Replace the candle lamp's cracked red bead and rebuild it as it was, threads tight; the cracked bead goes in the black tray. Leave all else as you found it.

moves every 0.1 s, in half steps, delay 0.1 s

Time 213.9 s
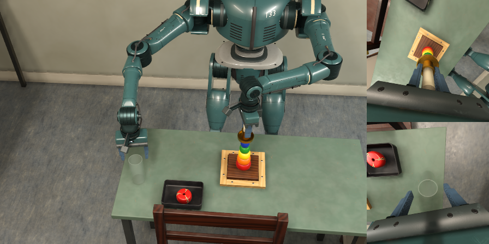C546 R444831529500600500400500493077e450769604 L547813540499600501505500600028e616759568

L498502500500614498500
L500502500498614498500
L500502502498614498500
L498500502500614498500
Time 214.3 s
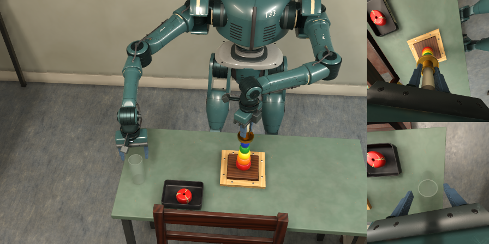C546 R444831529500600500400500493077e450769604 L547813539499600501571500571029e616759568

L498500502500616498500
L498500502500614498500
L500500502500614498500
L500500502500616498500
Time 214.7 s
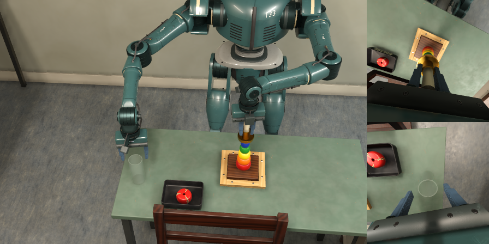C546 R444832529500600500400500493077e450769604 L547813539500600500600500495028e616759568

L500500502500616498500
L500500502500606498500
L500500502500568498500
L500500502500526498500
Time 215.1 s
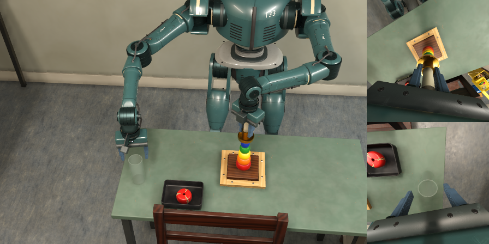C546 R444832529500600500400500493077e450769604 L546813540499600500564501424028e616759568

hold
hold
L500500502500454498510
L500500502500406498500
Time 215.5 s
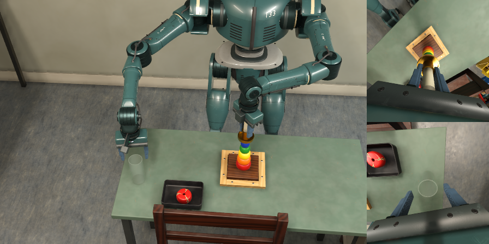C546 R444832529500600500400500493077e450769604 L546813540499600500558501418028e616759568

L500500500500386498500
L502500500498386500500
L502500500498386500500
L500500500500386500500
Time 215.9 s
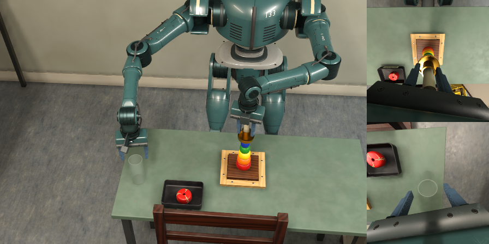C546 R444832529500600500400500493077e450769604 L546813540500600500599500486038e616759568

L500500500500386500500
L500500500500386500500
L500500500498386500500
L500500500498386502500
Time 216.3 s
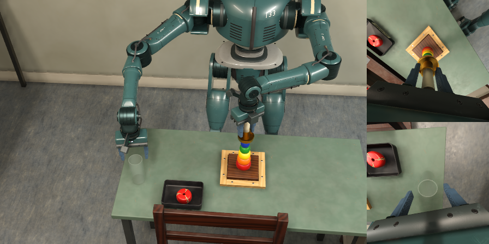C546 R444832529500600500400500493077e450769604 L547813540500600501577500564038e616759568

L500500500498386502500
L500500498500386500500
L500500500500386500500
L500500500500386500500
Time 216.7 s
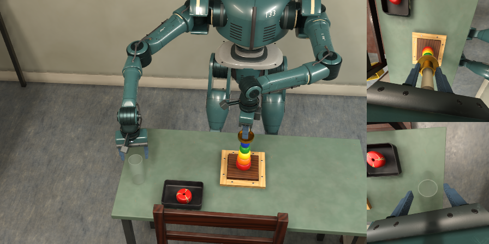C546 R444831529500600500400500493077e450769604 L546813540500600500514500599038e616759568

L500500500498386502500
L500500500498386502500
L500500500500386500500
L500500500500386500500
